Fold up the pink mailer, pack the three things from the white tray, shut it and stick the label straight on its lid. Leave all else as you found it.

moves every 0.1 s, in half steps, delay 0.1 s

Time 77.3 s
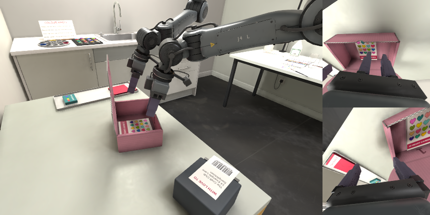C530 R469583437468595499503500400094e545507502 L492583386473596500501500400030e577501344

B528465429
B526468434
B523472442
B520476452
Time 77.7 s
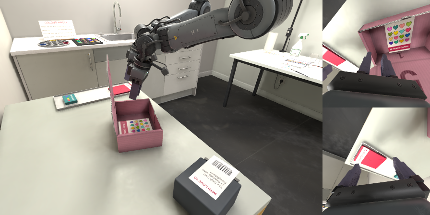C530 R464583470469595506481500402094e552507517 L474584416474596506479500402030e548501355

B515482464
B510489476
B504496490
hold
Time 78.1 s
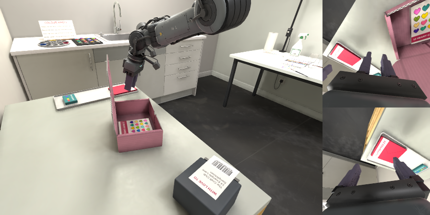C530 R464583489469595510470500405094e557507524 L468584433475596509468500405030e534501364

hold
hold
hold
hold
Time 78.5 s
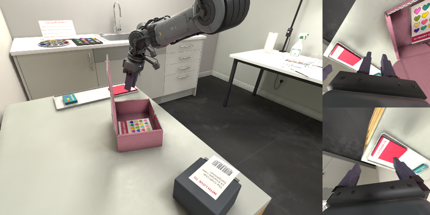C530 R464583488469595510470500405094e557507524 L468584433475596509467500405030e534501364

hold
L500500503
L496500511502498499500e490504503
L491502526503494497500e475512508
L484504540505490496500e456520513
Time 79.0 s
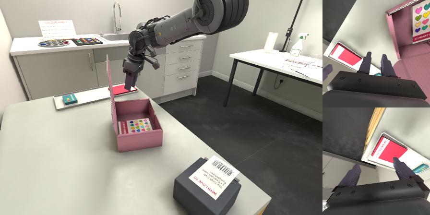C530 R464583488470595510470500405094e557507524 L468584433475596509468500405030e533501365

L478504552505486496500e440526519
L472502557503482497500e426526523
L465502555500480497500e418524527
L461502546499480498500e418518527
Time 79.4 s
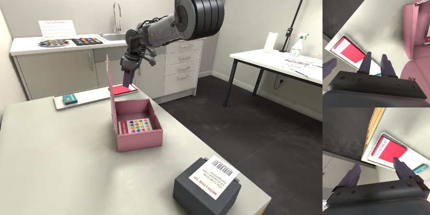C530 R464583488469595510470500405094e557507524 L464584443476597509476504403030e520506369

L460500536497480500500e423512523
L464498525497482503500e431508521
L467498517495484504500e446504517
L476498509497488503500e462502511
